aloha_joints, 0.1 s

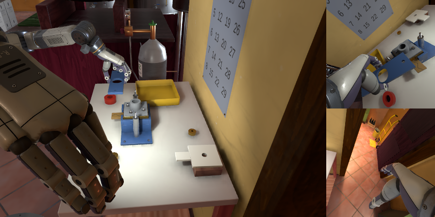R joints 97 13 -57 78 55 -106 52, 624 -35 399, 0 0 -100, 100 0 0, 96, tips 15 -12 123, 21 106 124, 4 106 125, -13 107 122, -28 104 102. L joints 112 132 -101 127 66 -68 24, 285 574 150, 2 1 -100, -88 -47 -2, 51, tips 15 -14 124, 23 -80 125, 7 -80 125, -10 -43 56, -22 -42 51. Torso joints 638. Base. Camera 785 -161 598, -30 77 -56, 92 38 3
[1.960, 2.310, -1.770, 2.216, 1.151, -1.185, 0.423, 0.54, 0.015, -0.014, 0.124, 0.023, -0.080, 0.125, 0.007, -0.080, 0.125, -0.010, -0.043, 0.056, -0.022, -0.042, 0.051, 1.690, 0.225, -0.991, 1.370, 0.956, -1.848, 0.903, 1.00, 0.015, -0.012, 0.123, 0.021, 0.106, 0.124, 0.004, 0.106, 0.125, -0.013, 0.107, 0.122, -0.028, 0.104, 0.102, 0.638, 0.000, 0.000, 0.000]

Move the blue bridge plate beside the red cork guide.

[1.951, 2.448, -1.811, 2.163, 1.178, -1.090, 0.243, 0.38, 0.019, -0.059, 0.109, 0.021, -0.056, 0.120, 0.006, -0.058, 0.118, -0.010, -0.043, 0.056, -0.022, -0.042, 0.050, 1.688, 0.225, -0.993, 1.371, 0.954, -1.847, 0.904, 1.00, 0.015, -0.012, 0.123, 0.021, 0.106, 0.124, 0.004, 0.106, 0.125, -0.013, 0.107, 0.122, -0.028, 0.104, 0.102, 0.639, 0.000, 0.000, 0.000]
